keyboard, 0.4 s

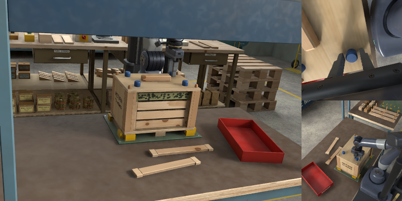R 143 394 1513, 0 100 0, -36 0 93, 37. Base. Camera 635, 3 34 94, 99 -10 0

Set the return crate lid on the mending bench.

> a1 r14 s2 z9
